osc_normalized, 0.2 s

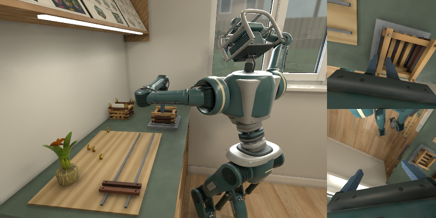R 302 -183 457, 0 0 -100, 0 100 0, 110. L 461 253 127, 1 1 -100, 78 -62 0, 24. Base. Camera -574 776 550, 84 -43 -34, -46 -89 -2

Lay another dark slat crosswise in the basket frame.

[0.000, 0.000, 0.000, 0.000, 0.000, 0.000, -1.00, -0.136, 0.122, 0.119, 0.000, 0.000, 0.000, 0.57, 0.000, 0.000, 0.000]
